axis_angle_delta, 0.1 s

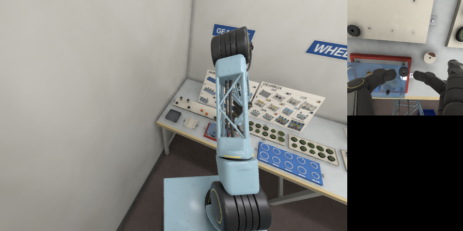R 576 -262 42, -2 -3 -100, -46 -89 4, 38, tips 0 -33 158, 30 111 168, 0 29 159, -30 108 169. Base. Camera 16 199 931, 63 -3 -78, -5 -100 0

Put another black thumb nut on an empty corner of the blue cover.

position: 0.9 0.5 1.1; rotation: 0.00 0.00 1.00 4.0; gripper: 4.0; thumb: 0.0 0.0 -0.1; index: 0.0 0.9 -0.7; middle: 0.0 0.1 0.1; ring: 0.0 1.4 -1.1
base: 0.0 0.0 0.0
